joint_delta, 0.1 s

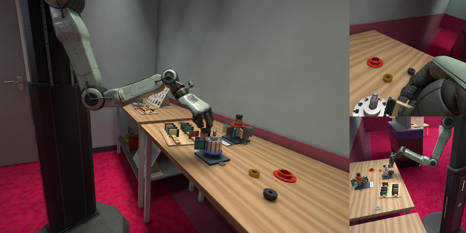R joints -43 10 104 -23 -74 58, 555 362 154, 15 31 -94, 98 -19 9, 0, tips 20 46 148, 31 65 150, 8 65 150, -13 51 67. Torso joints 768. Base. Camera 923 -236 372, -66 71 -24, 73 69 6

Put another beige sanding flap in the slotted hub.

R502496488498517506499t502513496i498493497m500493496r500500500 B500500500
